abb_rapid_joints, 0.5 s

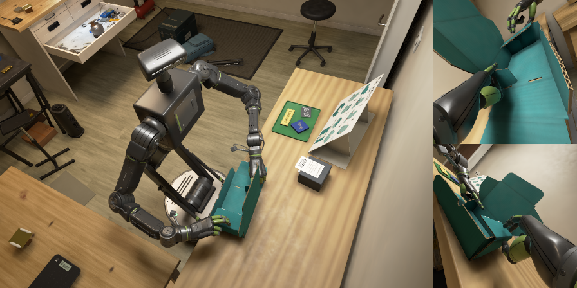R joints -18 43 22 104 114 -52 -76, 422 -339 928, 52 39 -76, 51 58 64, 37, tips 12 43 116, 25 95 124, 3 95 124, -10 41 66, -21 39 59. L joints 46 29 -73 100 43 -31 10, 457 -62 859, 18 -33 -93, -47 80 -37, 0, tips 20 -89 77, 32 -146 94, 6 -40 64, -10 -38 58, -22 -38 54. Torso joints 452. Base. Camera 751 -705 2138, -36 49 -79, 87 47 -11
T_ROB_R: MoveAbsJ [-17.8,43.1,21.7,103.7,113.8,-51.8,-76.1], vmax, fine, tool0;
T_ROB_R: g_MoveTo 37.1;
T_ROB_R: Set_thumb [12.2,43.2,116.1];
T_ROB_R: Set_index [25.3,95.3,123.7];
T_ROB_R: Set_middle [3.2,95.2,124.0];
T_ROB_R: Set_ring [-9.6,40.5,65.6];
T_ROB_R: Set_little [-21.5,39.2,59.5];
T_ROB_L: MoveAbsJ [45.5,28.5,-72.6,100.0,43.1,-31.4,10.5], vmax, fine, tool0;
T_ROB_L: g_MoveTo 0.0;
T_ROB_L: Set_thumb [19.8,-88.7,77.4];
T_ROB_L: Set_index [31.8,-146.1,93.6];
T_ROB_L: Set_middle [5.7,-40.1,64.2];
T_ROB_L: Set_ring [-10.4,-37.7,58.4];
T_ROB_L: Set_little [-22.1,-37.8,54.4];
Set_torso [452.3];
Set_base [0.0,0.0,0.0];

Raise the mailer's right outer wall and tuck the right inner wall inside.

T_ROB_R: MoveAbsJ [-17.8,43.0,21.8,103.3,114.0,-52.0,-76.4], vmax, fine, tool0;
T_ROB_R: g_MoveTo 36.7;
T_ROB_R: Set_thumb [15.8,43.0,116.6];
T_ROB_R: Set_index [25.3,95.1,123.8];
T_ROB_R: Set_middle [3.8,96.1,124.5];
T_ROB_R: Set_little [-21.7,39.8,58.9];
T_ROB_L: MoveAbsJ [45.5,28.1,-73.1,99.4,42.9,-32.1,10.4], vmax, fine, tool0;
T_ROB_L: Set_thumb [19.2,-89.4,76.8];
T_ROB_L: Set_index [27.7,-144.9,95.7];
T_ROB_L: Set_middle [5.5,-40.0,64.0];
T_ROB_L: Set_ring [-10.4,-37.8,58.2];
T_ROB_L: Set_little [-21.9,-37.8,54.4];
